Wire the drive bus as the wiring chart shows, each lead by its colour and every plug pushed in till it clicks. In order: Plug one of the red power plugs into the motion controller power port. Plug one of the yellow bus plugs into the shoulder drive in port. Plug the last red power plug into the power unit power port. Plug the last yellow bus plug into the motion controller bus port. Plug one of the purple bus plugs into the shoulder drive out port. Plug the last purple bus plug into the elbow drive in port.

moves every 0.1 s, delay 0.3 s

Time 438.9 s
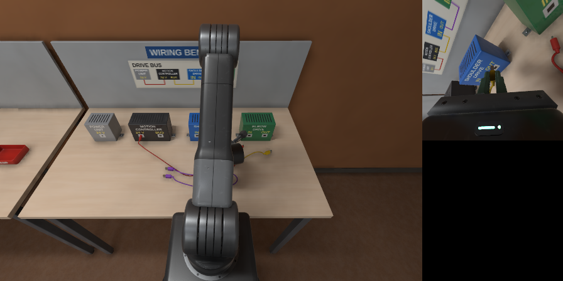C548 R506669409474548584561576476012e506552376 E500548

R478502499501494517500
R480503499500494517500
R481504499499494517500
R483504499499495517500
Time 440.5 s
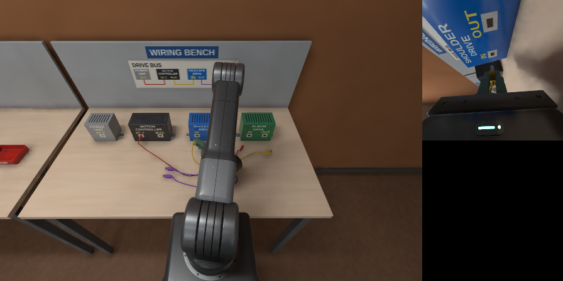C548 R482679410432516571502598480012e515582390 E500548

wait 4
R500500501
R501500502500499500500
R502501503
R502501503
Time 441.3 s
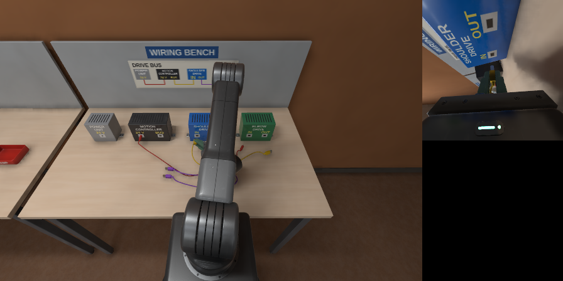C548 R482679411432516571502598480012e515582390 E500548

R502501503
R502501504
R502501504
R501501504
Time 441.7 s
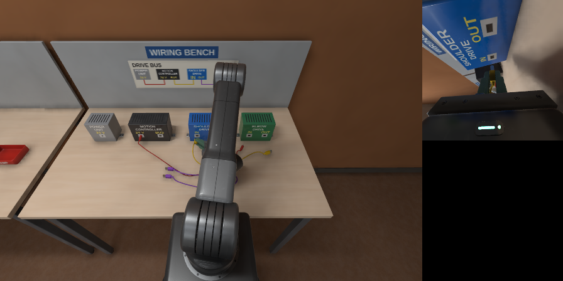C548 R483680412431516571502598480012e516582390 E500548

R501500504500499500500
R501500504
R501500504
R500501504
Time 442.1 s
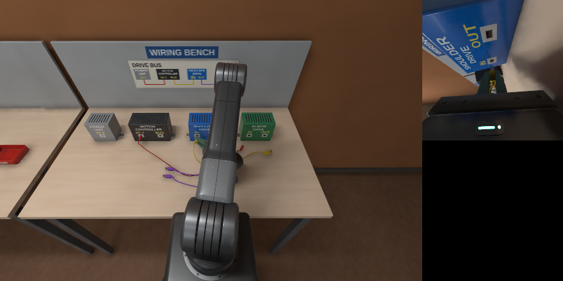C548 R484681414431516571502598480012e517582390 E500548

R499501504
R499500504
R500500504
R500500504
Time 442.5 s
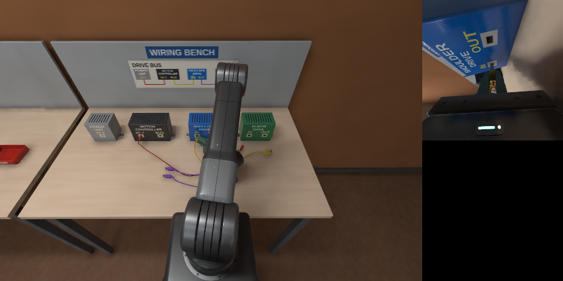C548 R484681417430516570502598480012e517582390 E500548

R500500503
R500500503
R500500504
R500501505500501500500
